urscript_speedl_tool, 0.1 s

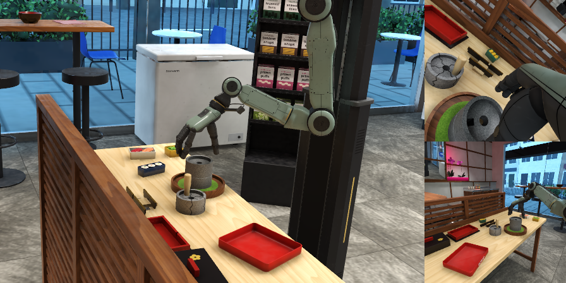R -1 663 1879, 0 100 0, -89 0 -45, 115, tips 19 -11 148, 27 123 150, 5 122 150, -16 123 146. Camera 805, 2 31 95, 100 -7 0

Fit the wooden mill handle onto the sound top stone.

speedl(in_tool([0.027, 0.023, -0.025, 0.00, 0.00, 0.04]), a=5)
rq_move(18)
set_thumb([0.001, 0.038, 0.002])
set_index([0.000, -0.025, -0.001])
set_middle([0.000, -0.026, 0.000])
set_ring([-0.001, -0.020, 0.001])
